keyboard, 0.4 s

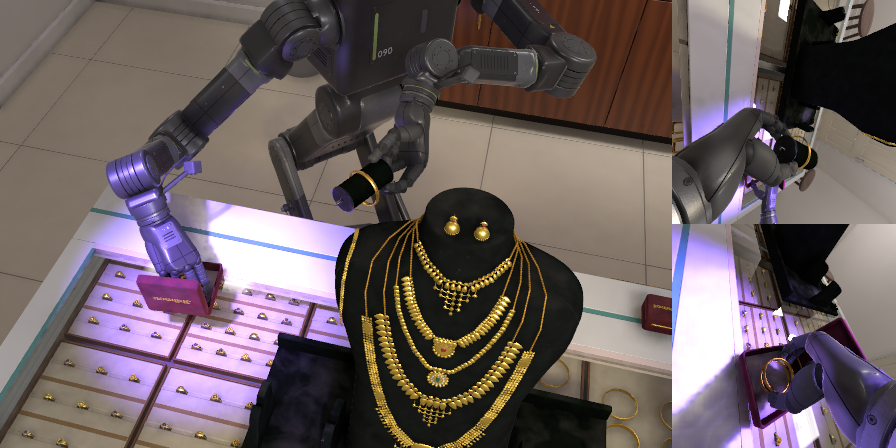R -259 1082 859, -1 100 0, 62 0 -79, 54, tips 15 12 124, 24 80 125, 6 81 125, -10 41 60, -21 41 54. L 80 846 899, -69 0 -72, -36 -87 35, 36, tips 15 -21 124, 24 -72 125, 7 -72 125, -10 -43 56, -22 -42 51. Camera 1111, 1 73 68, 100 -1 0

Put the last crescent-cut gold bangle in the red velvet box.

R> f1 z2 thumb 0 -6 0 index 0 4 0 middle 0 3 0 L> x15
